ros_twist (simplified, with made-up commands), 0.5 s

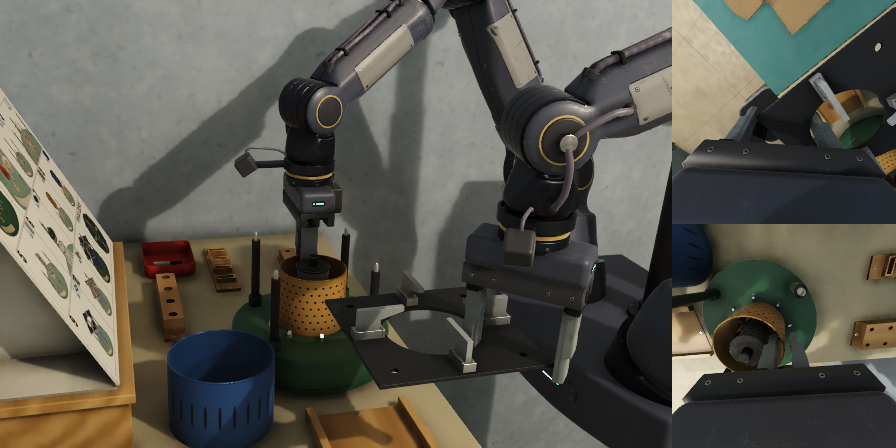R 469 -140 120, 0 0 -100, 0 -100 0, 16. L 358 253 181, -1 0 -100, 72 -69 0, 75. Base. Camera 720 825 546, -27 -90 -35, -96 27 5

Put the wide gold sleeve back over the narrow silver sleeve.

right_twist: {linear: {x: 0.001, y: 0.000, z: 0.035}, angular: {x: 0.00, y: 0.00, z: 0.00}}
right_gripper: {position: 0.016}
left_twist: {linear: {x: 0.000, y: 0.000, z: 0.000}, angular: {x: 0.00, y: 0.00, z: 0.00}}
left_gripper: {position: 0.065}
cmd_vel: {linear: {x: 0.000, y: 0.000}, angular: {z: 0.000}}
